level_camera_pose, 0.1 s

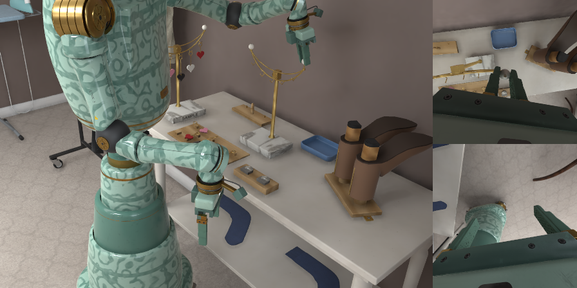R -2 782 957, 0 100 0, -26 0 -97, 110. L 305 501 1483, 27 96 10, 33 0 -94, 19. Base. Camera 881, 1 49 87, 100 -2 0
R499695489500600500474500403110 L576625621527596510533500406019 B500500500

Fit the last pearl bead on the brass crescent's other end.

L576627621527596510533500406000
